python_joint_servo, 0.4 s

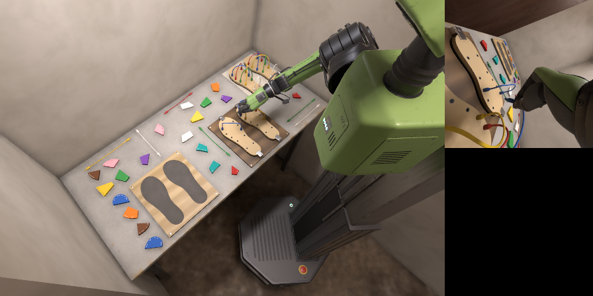R joints -43 45 77 37 -5, 260 -425 111, 63 -19 -75, 60 74 32, 0, tips 15 39 125, 16 54 126, 6 44 67, -10 41 60. Torso joints 917. Base. Camera 392 323 1105, -3 -49 -87, -100 5 1
arm.servo_j([-0.752, 0.788, 1.349, 0.649, -0.085])
arm.gripper.move(0.000)
arm.move_thumb(0.015, 0.039, 0.125)
arm.move_index(0.016, 0.054, 0.126)
arm.move_middle(0.006, 0.044, 0.067)
arm.move_ring(-0.010, 0.041, 0.060)
torso.move(0.917)
base.move(0.000, 0.000, 0.000)

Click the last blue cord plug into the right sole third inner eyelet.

arm.servo_j([-0.778, 0.694, 1.222, 0.897, -0.446])
arm.move_thumb(0.015, 0.047, 0.122)
arm.move_index(0.017, 0.045, 0.123)
